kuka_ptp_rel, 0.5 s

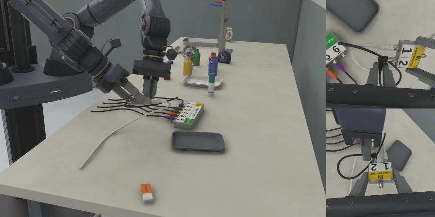R joints -32 60 -10 75 47 29 66, 580 174 129, 25 66 -71, 93 5 37, 54. L joints 33 42 38 89 141 -51 15, 552 240 104, 17 -23 -96, -5 -97 23, 9. Torso joints 507. Camera 1427 -300 483, -77 52 -37, 56 83 2

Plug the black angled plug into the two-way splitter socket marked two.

R: PTP_REL {A1 -0.15, A2 0.00, A3 -0.02, A4 0.02, A5 0.00, A6 -0.07, A7 0.12}
R: GRIP(44.4)
L: PTP_REL {A1 -0.38, A2 -0.01, A3 -0.08, A4 0.14, A5 -0.08, A6 0.09, A7 0.44}
L: GRIP(0.1)
